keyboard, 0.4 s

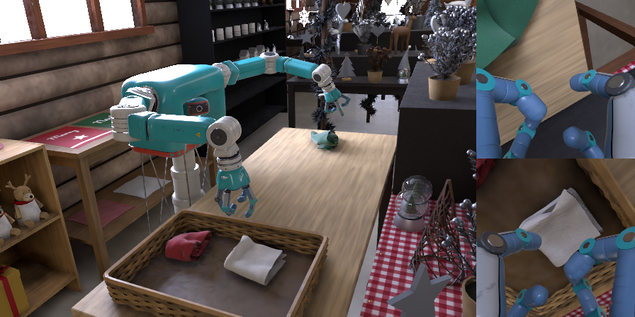R -31 495 896, 10 99 -5, 90 -11 -42, 37, tips 0 -27 121, 19 0 91, 0 23 123, -19 0 91. L 463 512 1867, 45 89 6, 5 -9 99, 42, tips 0 27 121, 19 0 91, 0 -28 123, -19 0 91. Base. Camera 1445, -2 36 93, 100 7 0

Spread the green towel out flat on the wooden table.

L> a39 r20 w31 k5 q14 j15
